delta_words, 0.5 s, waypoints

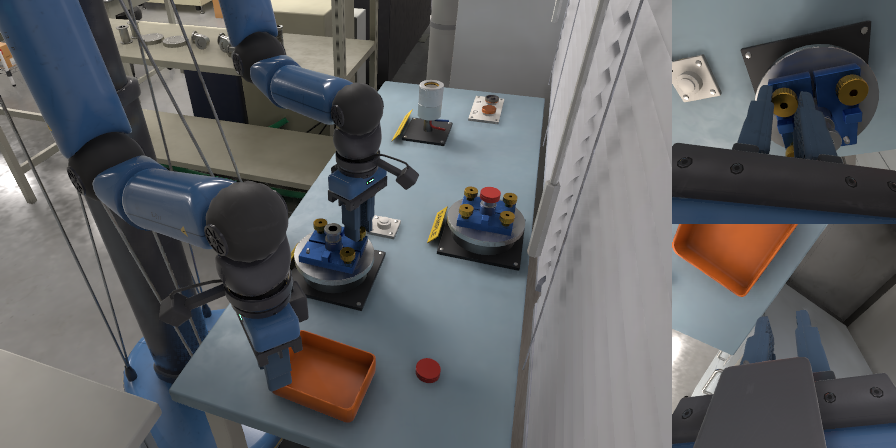R -93 510 369, 0 100 0, 44 0 -90, 24. L 19 552 685, 0 100 0, -67 0 -74, 23. Base. Camera 643, -2 62 78, 100 4 0

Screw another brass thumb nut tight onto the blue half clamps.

R right 0 L right 0 tipaway 0 open 15 B500500500
